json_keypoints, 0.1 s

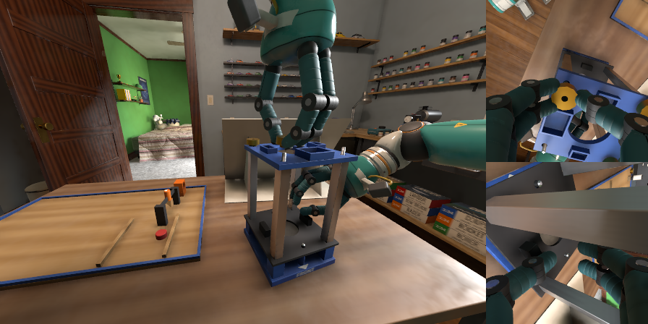R 527 12 97, -23 78 -58, -17 56 81, 21, tips 0 -19 146, 12 19 146, -12 19 146. L 421 50 255, 0 0 -100, 60 80 0, 14, tips 0 16 144, 12 -15 146, -12 -15 146. Base. Head 19 17. Camera 195 31 285, 90 32 -30, 33 -94 0
{"right": {"points": [555.2, -81.4, 166.6, 530.6, 0.8, 80.3, 523.8, 23.6, 113.7], "thumb": [0.0, -19.1, 145.5], "index": [11.5, 18.9, 146.5], "middle": [-11.5, 18.9, 146.5]}, "left": {"points": [421.2, 49.3, 375.3, 431.1, 63.2, 255.3, 410.7, 35.9, 255.3], "thumb": [0.0, 15.9, 143.9], "index": [11.5, -15.1, 145.9], "middle": [-11.5, -15.3, 145.7]}, "base": [0.0, 0.0, 0.000], "head": [0.339, 0.301]}

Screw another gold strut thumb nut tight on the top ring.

{"right": {"points": [554.9, -81.3, 163.5, 530.8, -1.7, 73.4, 522.7, 26.0, 113.7], "thumb": [0.0, -26.9, 147.7], "index": [11.5, 18.8, 146.2], "middle": [-11.5, 18.8, 146.2]}, "left": {"points": [421.3, 50.1, 375.8, 427.1, 58.4, 255.9, 415.1, 42.3, 255.8], "thumb": [0.0, -11.9, 128.0], "index": [11.5, 8.8, 134.9], "middle": [-11.5, 7.4, 135.0]}, "base": [0.0, 0.1, 0.000]}
